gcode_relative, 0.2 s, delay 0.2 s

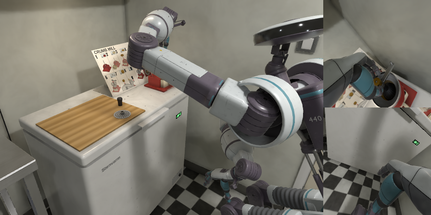R 249 131 521, 0 0 -100, 100 8 0, 119, tips 21 -14 152, 30 130 154, 6 130 155. L 917 15 1083, 1 0 -100, -99 14 -1, 35, tips 22 -30 153, 34 -85 154, 9 -86 154. Base. Camera -237 824 1428, 72 -51 -47, -57 -82 1

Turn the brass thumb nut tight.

T2 G91 G1 X0.0 Y0.0 Z0.0 A0.0 B0.0 C0.0 S26.0
T2 M100 (index) 0.0 1.5 0.0
T2 M100 (middle) 0.0 2.3 0.0
